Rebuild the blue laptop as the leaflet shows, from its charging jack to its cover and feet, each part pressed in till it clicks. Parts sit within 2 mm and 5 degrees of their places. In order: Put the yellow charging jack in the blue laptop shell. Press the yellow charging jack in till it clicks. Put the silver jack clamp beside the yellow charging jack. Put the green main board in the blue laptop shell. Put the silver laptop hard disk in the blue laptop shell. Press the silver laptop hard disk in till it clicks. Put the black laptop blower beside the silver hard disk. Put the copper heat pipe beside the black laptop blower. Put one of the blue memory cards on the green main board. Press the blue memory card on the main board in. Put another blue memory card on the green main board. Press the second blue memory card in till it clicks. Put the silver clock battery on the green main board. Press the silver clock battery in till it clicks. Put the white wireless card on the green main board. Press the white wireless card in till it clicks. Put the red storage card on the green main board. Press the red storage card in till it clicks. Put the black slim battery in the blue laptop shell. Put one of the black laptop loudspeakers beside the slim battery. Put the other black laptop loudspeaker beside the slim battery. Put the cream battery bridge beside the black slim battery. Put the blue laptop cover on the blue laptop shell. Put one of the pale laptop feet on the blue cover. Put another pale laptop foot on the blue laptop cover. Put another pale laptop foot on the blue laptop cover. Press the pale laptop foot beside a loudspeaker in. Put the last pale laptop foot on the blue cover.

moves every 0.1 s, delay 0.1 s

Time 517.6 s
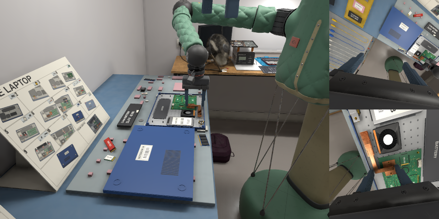C526 R534612483500600499401500514059e532520604 L527511369500600500483500599110e639498328

R501497501
R501488502
R500479503500501500500e501492500
R496475509500504500500e503489507
R492478518500508500500e506490516
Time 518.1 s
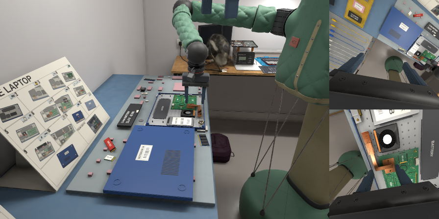C526 R534607483500600499401500514059e532518605 L527511369500600500483500599110e639498329

R487486530500514500500e509496526
R482495540500519500500e512501534
R478498546500522500500e514504538
R477499548500524500500e515505536
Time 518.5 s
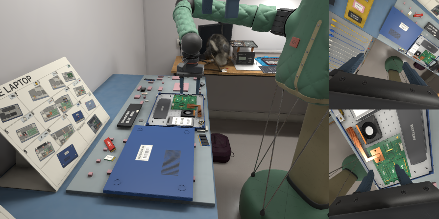C526 R528601495500600499406500534059e537514618 L527511369500600500483500599110e639499329

R477499547500524500500e516504535
R478499546500523500500e516504531
R477498547501523500500e516504529
R476498548501523500500e517507530
